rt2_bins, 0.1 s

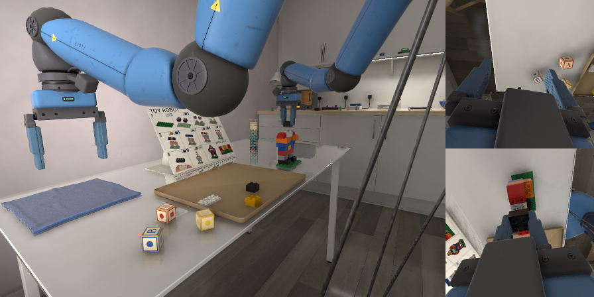R 545 -474 184, 0 0 -100, -99 -12 0, 30. L 508 373 183, 0 0 -100, 0 -100 0, 94. Base. Camera -17 484 276, 70 -69 -19, -70 -71 -3

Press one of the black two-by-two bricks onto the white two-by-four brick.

0 128 128 128 128 128 128 251 128 128 128 128 128 128 0 128 128 128
